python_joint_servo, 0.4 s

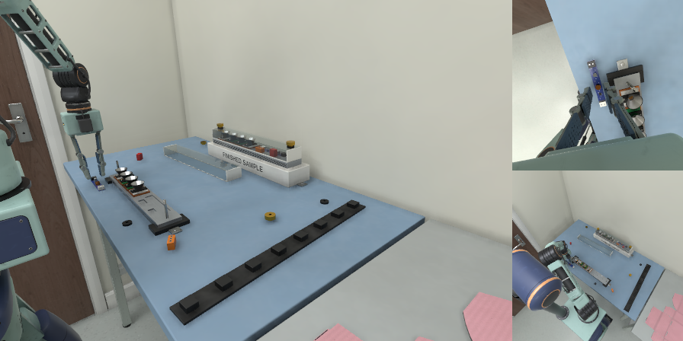R joints -77 43 -20 101 21 40 -43, 272 441 50, 0 -1 -100, 100 -3 0, 28. Torso joints 408. Base. Camera 97 -579 355, 59 73 -34, 77 -64 -4
arm.servo_j([-1.339, 0.744, -0.356, 1.763, 0.365, 0.706, -0.754])
arm.gripper.move(0.028)
torso.move(0.408)
base.move(0.000, 0.000, 0.000)

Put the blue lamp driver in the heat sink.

arm.servo_j([-1.333, 0.745, -0.352, 1.773, 0.375, 0.687, -0.759])
